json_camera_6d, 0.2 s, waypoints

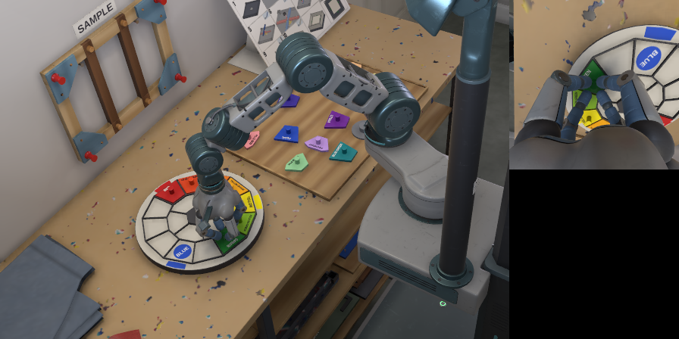R -73 145 1726, 13 68 72, -55 -55 63, 20, tips 0 -19 156, 19 0 156, 0 20 157, -20 0 156. Base. Camera 1388, -13 -68 -72
{"arm": {"position": [-0.073, 0.145, 1.726], "rotation": [-0.825, 0.478, -0.301, -0.549, -0.551, 0.629], "gripper": 0.020, "thumb": [0.000, -0.019, 0.156], "index": [0.019, 0.000, 0.156], "middle": [0.000, 0.020, 0.157], "ring": [-0.020, 0.000, 0.156]}, "base": [0.000, 0.000, 0.000]}

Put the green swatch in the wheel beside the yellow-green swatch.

{"arm": {"position": [-0.069, 0.127, 1.716], "rotation": [-0.835, 0.468, -0.290, -0.534, -0.559, 0.634], "gripper": 0.042, "thumb": [0.000, -0.030, 0.157], "index": [0.030, 0.000, 0.157], "middle": [0.000, 0.031, 0.158], "ring": [-0.030, 0.000, 0.157]}, "base": [0.000, 0.000, 0.000]}
